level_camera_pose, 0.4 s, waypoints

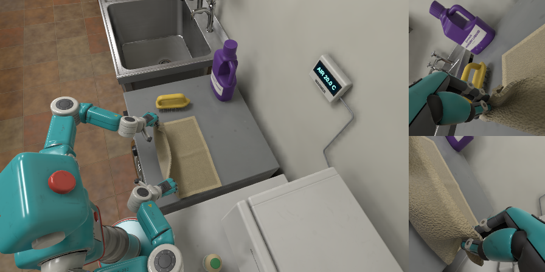R -55 810 236, 19 97 15, 77 -24 59, 0, tips 10 24 83, 15 33 83, 2 35 85, -8 28 81, -18 33 71. L -134 810 495, 15 96 22, -59 27 -76, 0, tips 9 -26 83, 15 -34 83, 4 -34 84, -8 -28 80, -17 -30 72. Camera 906, 7 87 48, 100 -8 0
R486702309519597515577476559000t500500500i500500500m500500500r500500500l500500500 L467702374515596522441527424000t500500500i500500500m500500500r500500500l500500500

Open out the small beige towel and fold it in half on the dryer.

R502699315521596519573472563000t503526487i497485493m502488493 L479698379514594531460534415000t504472485i498514493m499511494
